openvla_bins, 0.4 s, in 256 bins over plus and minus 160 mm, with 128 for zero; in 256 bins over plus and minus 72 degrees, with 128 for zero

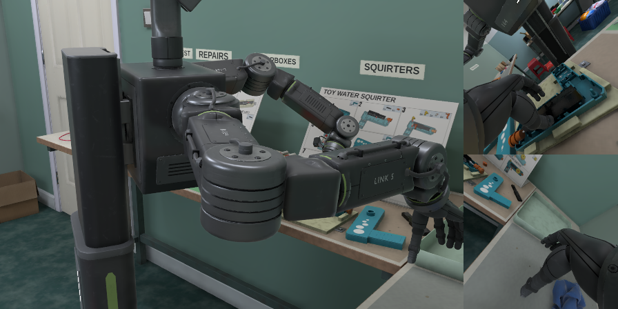R 332 159 805, 0 96 29, 80 -17 58, 81, tips 13 -10 103, 18 89 104, 3 90 105, -11 90 102, -24 88 86. L 224 108 1300, -11 98 16, 64 -5 76, 38, tips 13 -14 104, 20 -65 105, 5 -64 105, -8 -34 55, -18 -33 50. Base. Camera 1323, -1 -96 -29

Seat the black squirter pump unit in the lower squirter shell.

128 128 128 128 128 128 255 128 128 128 128 128 128 128 128 128 128 128 128 128 128 128 129 122 128 128 128 128 121 128 129 128 128 128 128 128 128 128 128 128 128 128 128 128 128 128 128
